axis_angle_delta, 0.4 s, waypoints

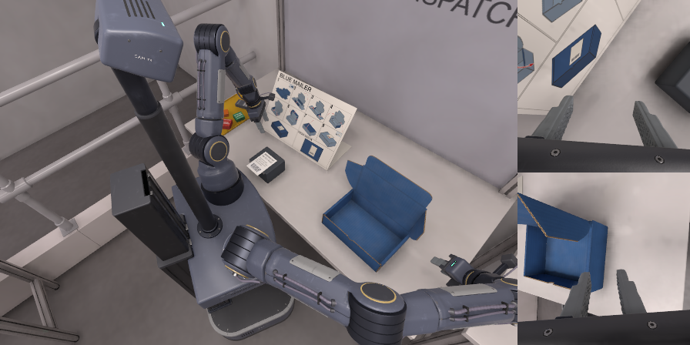R 557 -407 999, 12 57 -81, 43 -77 -47, 30. L 341 431 912, 21 -15 -96, -57 -82 0, 71. Base. Camera 57 -488 1831, 14 58 -80, 93 -35 -9

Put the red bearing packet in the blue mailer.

right position: 0.0 0.0 0.0
left position: -9.1 11.9 -2.0; rotation: 0.80 0.54 0.25 0.2
base: 0.0 0.0 0.0
